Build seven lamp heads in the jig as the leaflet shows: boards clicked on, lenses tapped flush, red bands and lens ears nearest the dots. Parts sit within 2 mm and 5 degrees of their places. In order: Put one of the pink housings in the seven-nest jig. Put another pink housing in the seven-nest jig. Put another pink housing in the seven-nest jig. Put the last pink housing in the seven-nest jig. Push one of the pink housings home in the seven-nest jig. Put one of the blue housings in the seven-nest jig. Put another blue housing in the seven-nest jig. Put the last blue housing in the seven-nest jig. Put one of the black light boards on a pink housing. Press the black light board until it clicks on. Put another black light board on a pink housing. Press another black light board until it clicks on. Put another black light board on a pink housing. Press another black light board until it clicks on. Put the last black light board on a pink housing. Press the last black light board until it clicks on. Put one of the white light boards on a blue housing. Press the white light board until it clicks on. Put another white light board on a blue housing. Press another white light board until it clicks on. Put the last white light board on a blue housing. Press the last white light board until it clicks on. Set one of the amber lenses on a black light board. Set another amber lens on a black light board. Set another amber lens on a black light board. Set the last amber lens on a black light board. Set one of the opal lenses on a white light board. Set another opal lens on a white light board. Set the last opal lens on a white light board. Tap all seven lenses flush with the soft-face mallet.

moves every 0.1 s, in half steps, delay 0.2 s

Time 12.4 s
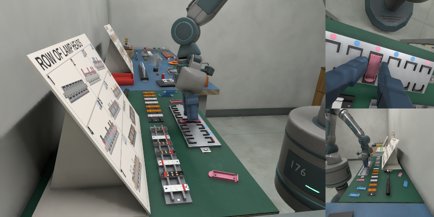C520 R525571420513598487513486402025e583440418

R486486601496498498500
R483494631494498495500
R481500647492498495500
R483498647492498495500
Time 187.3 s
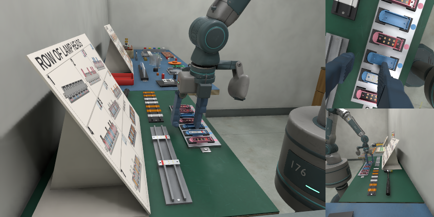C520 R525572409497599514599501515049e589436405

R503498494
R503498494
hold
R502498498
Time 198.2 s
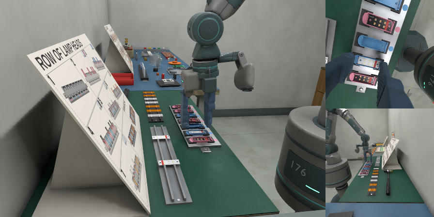C520 R533569403512599502598488514049e590435406

R491498509505500507500
R476500518511500513500
R465500524516498520500
R463500526518498522500
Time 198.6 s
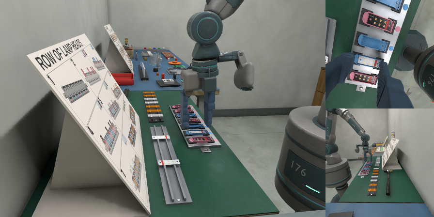C520 R532569404511599503598489514049e590435406

R476500517512498516500
R491500507
R500506502
R502510500
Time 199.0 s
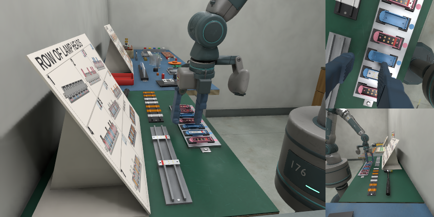C520 R525569409498599513599500515049e590435405

R502512500
R502508500
R502504500
R502502498
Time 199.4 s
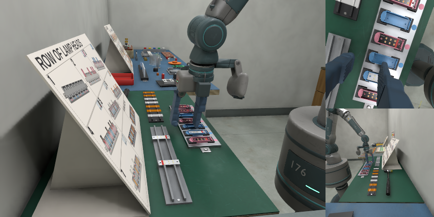C520 R525571409498599513599500515049e589435405

hold
R503498496
R505498495
R505498495
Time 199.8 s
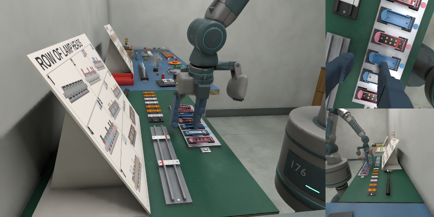C520 R525573409497599513599501515049e588436405

hold
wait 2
R502496502
R502490502
R504482499
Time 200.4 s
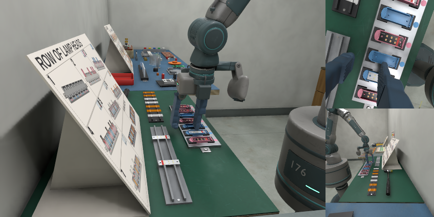C520 R525573408497599513599501515049e588436405

R518482491495502493500
R531486481488502484500
R538490477483502479500
R537490477483502479500
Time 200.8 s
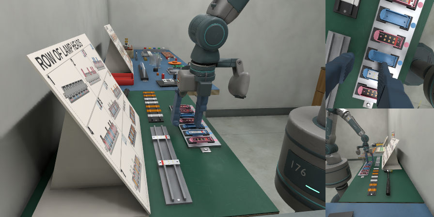C520 R526570408499599512599499515049e590435405

R524492485
R511496493496500496500
hold
hold
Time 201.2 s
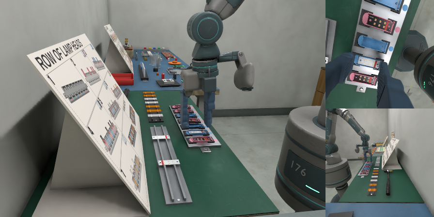C520 R533569403512599502598488514049e590435406

R496498502512500505500
R487500505527500513500
R477502506550496521500
R471502507563494527500
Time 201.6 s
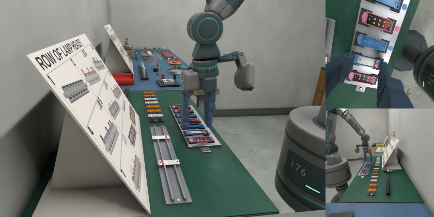C520 R532569404510599507598489514049e590435404

R471500503557494525500
R479500503542496520500
R489508504523496511500
R498520502
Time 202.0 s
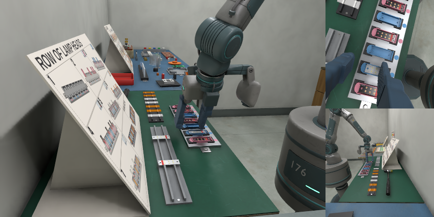C520 R527570405495591540599499514049e588437395

R502524500
R502524500
R502524500
R502520500
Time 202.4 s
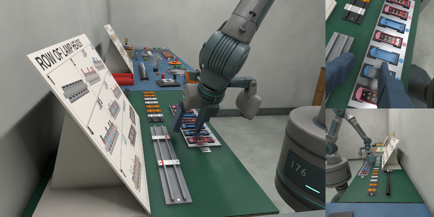C520 R525572405490586550599502516049e585439392

R502504500
R502488500
R504484503
hold
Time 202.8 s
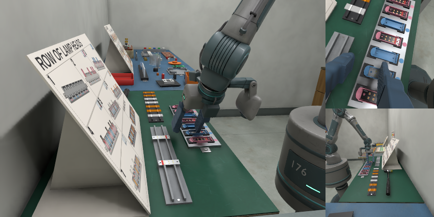C520 R525572405490586549599502516049e585439392

hold
hold
R500482498
R494470497494502497505
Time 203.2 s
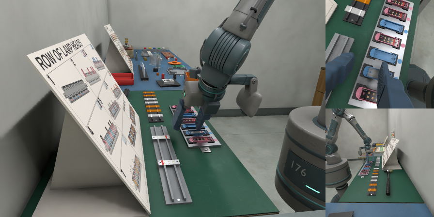C520 R526570406490586549599502516049e586438392

R476472486478506486500
R452488472460508473500
R425498459443508463500
R417504453437508461500
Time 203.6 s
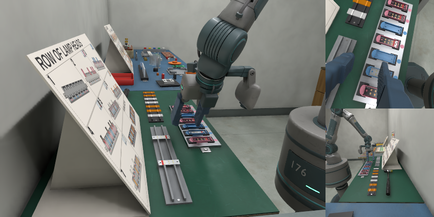C520 R522566404497591541599497514054e585438396

R438512465451504472500
R468518479471502486500
R493512491
hold
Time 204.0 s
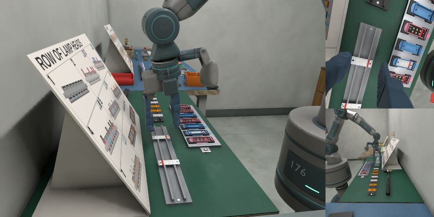C520 R509568396519598508597480513054e572447401

hold
hold
R500508500
R500518500500498500500
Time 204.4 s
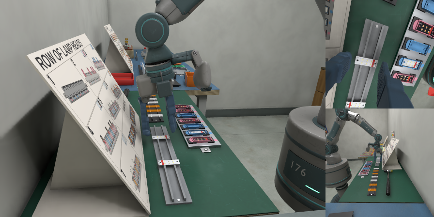C520 R508569395521598503597478514054e570449402

R500524500
R500520498
R502512498
hold
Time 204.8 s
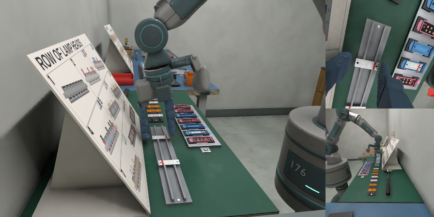C520 R507573395521598503597478515054e568451402

hold
R502496500500500502490
hold
hold
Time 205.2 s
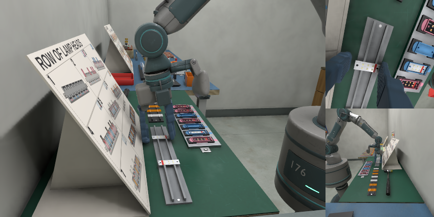C520 R507574395521598503597478515054e567451401

hold
hold
R502492498
R502486498
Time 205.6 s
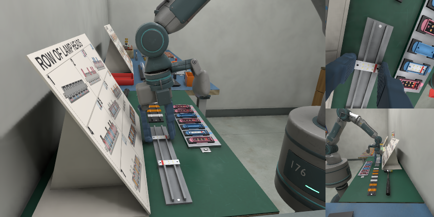C520 R507574395521598503597479515046e568451402

R502482500
R504484500
hold
R502494498
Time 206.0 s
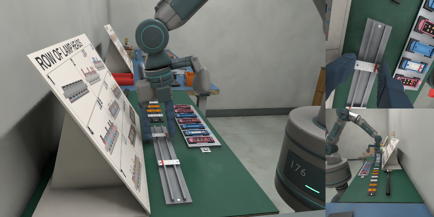C520 R507572395521598503597479515046e569450402

hold
hold
R502484500
R506474502
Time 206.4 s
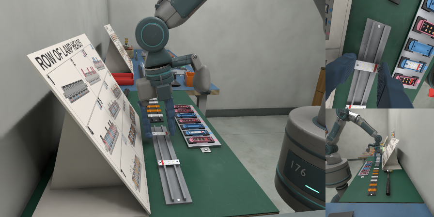C520 R507571395521598503597479515046e569449402

R523476516500500502500
R546488533500502504500
R574494557497502508500
R595496573497500510500
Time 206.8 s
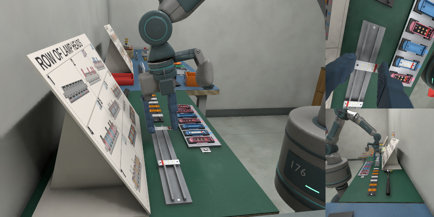C520 R510568397520598503597480515046e572447402

R593496571499500510500
R576498554501502508500
R545506532
R521514514
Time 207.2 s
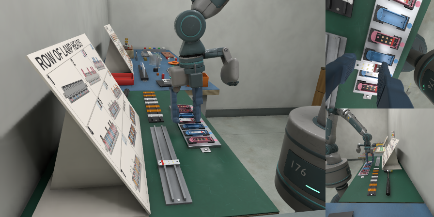C520 R527568411513599501598487514046e585437409

R506522503
R502524500
R504514500
hold
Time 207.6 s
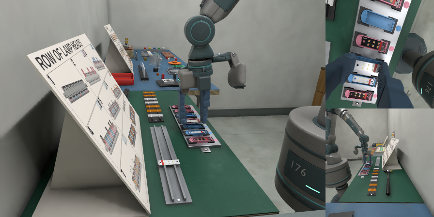C520 R531571414512599501598488513046e588436411

hold
hold
R500498498500500500503
hold
R502496498
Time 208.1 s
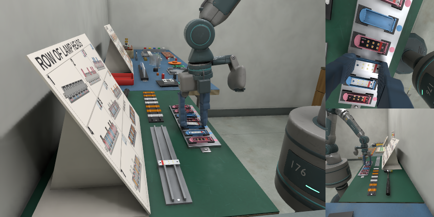C520 R532573414512599501598488513046e586437411

R502482500
R502470500
R502474500
hold
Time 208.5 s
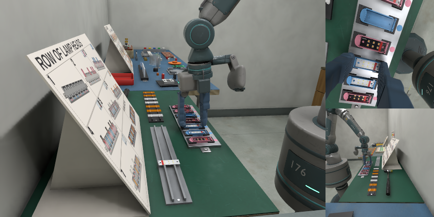C520 R531572414513599501598487513049e587436411

hold
hold
R496498500512500505500
R488500503527498512500
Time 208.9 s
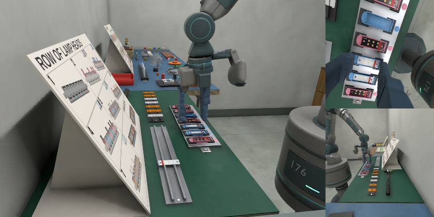C520 R531569414512599501598487513049e589435411

R478500504548496520500
R471500507562494526500
R469500504557492527500
R477500503542494520500
